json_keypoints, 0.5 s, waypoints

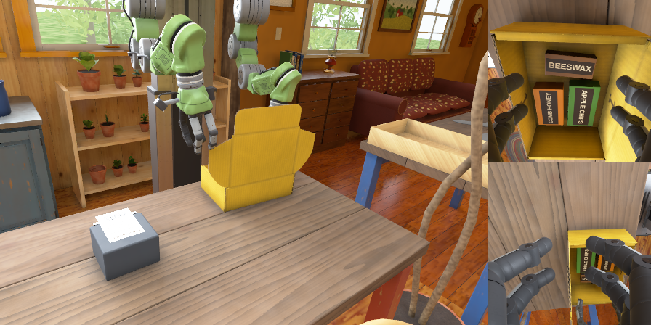R 527 -201 230, -3 17 -98, -100 0 3, 33, tips 18 -25 147, 18 24 147, -18 24 146, -18 -24 146. L 442 76 116, 1 -16 -99, 100 1 1, 93, tips 18 55 147, 18 -54 146, -18 -54 147, -18 55 147. Base. Camera 1243 -519 538, -77 49 -41, 51 86 7
{"right": {"points": [531.1, -222.3, 348.6, 553.5, -201.3, 229.6, 500.8, -201.5, 231.3], "thumb": [18.3, -24.6, 146.6], "index": [18.4, 24.2, 146.5], "middle": [-18.4, 24.1, 146.4], "ring": [-18.4, -24.4, 146.4]}, "left": {"points": [440.6, 94.6, 234.6, 498.2, 76.1, 116.5, 385.1, 74.9, 115.7], "thumb": [18.1, 54.8, 146.6], "index": [18.4, -54.3, 146.5], "middle": [-18.4, -54.0, 146.8], "ring": [-18.4, 54.8, 146.6]}, "base": [0.0, 0.0, 0.000]}

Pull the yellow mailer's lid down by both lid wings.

{"right": {"points": [531.5, -222.3, 348.4, 554.1, -201.4, 229.4, 501.0, -201.5, 231.1], "thumb": [18.2, -24.2, 147.0], "index": [18.4, 24.5, 146.6], "middle": [-18.4, 24.5, 146.5], "ring": [-18.4, -24.8, 146.5]}, "left": {"points": [435.0, 138.4, 265.7, 484.2, 138.6, 146.3, 393.1, 109.8, 146.9], "thumb": [18.1, 45.8, 146.4], "index": [18.4, -45.2, 146.4], "middle": [-18.4, -44.7, 146.8], "ring": [-18.4, 46.1, 146.6]}, "base": [-0.1, 0.1, 0.000]}
